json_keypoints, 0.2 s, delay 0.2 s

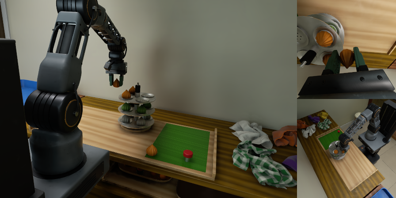R 518 55 234, 1 0 -100, -27 96 -1, 36. Base. Camera -344 -404 466, 91 30 -30, 33 -94 7
{"arm": {"points": [517.2, 55.3, 354.4, 525.6, 27.7, 234.6, 510.4, 81.9, 234.3]}, "base": [0.0, 0.0, 0.000]}

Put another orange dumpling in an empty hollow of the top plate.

{"arm": {"points": [487.8, -35.6, 371.3, 491.3, -63.3, 251.4, 483.7, -8.4, 251.3]}}
